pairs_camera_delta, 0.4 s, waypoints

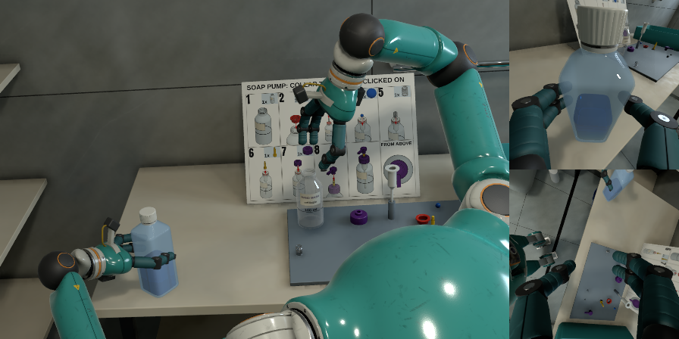R 111 -35 1352, -26 76 59, -33 -65 68, 53, tips 0 -36 145, 12 35 146, -12 35 146. L -207 164 1557, 63 -8 77, 76 25 -60, 67, tips 0 44 145, 12 -39 146, -12 -40 146. Base. Camera 1768, -7 -88 -48

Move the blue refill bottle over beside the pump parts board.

R: position x=+0 y=+0 z=+0 grip=+1 thumb thumb_x=+0 thumb_y=+0 thumb_z=+0 index index_x=+0 index_y=+0 index_z=+0 middle middle_x=+0 middle_y=+0 middle_z=+0 | L: position x=+0 y=+0 z=+0 grip=-9 thumb thumb_x=+0 thumb_y=-8 thumb_z=+0 index index_x=+0 index_y=+5 index_z=+0 middle middle_x=+0 middle_y=+3 middle_z=+0 | base forward=+0 left=+0 turn_left=+0.0
